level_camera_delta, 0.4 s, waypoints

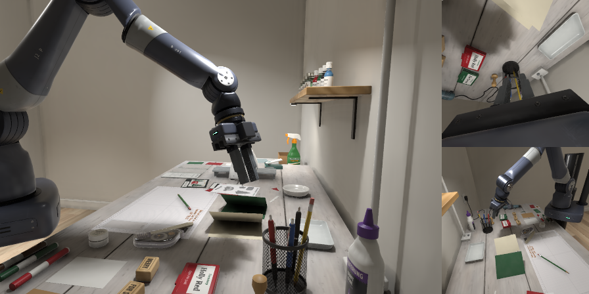R 60 145 573, 28 90 -32, 75 1 67, 22. Camera 323, 0 14 99, 100 0 0

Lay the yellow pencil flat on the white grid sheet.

R562499405475494484500
